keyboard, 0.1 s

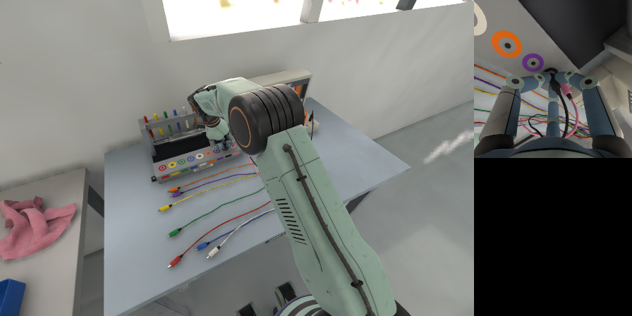R -54 563 610, 22 95 21, 70 -30 64, 10, tips 0 -12 144, 11 6 144, -11 8 145. Base. Camera 631, 0 73 69, 100 0 0

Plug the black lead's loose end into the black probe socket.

> f1 k1 j1 x10
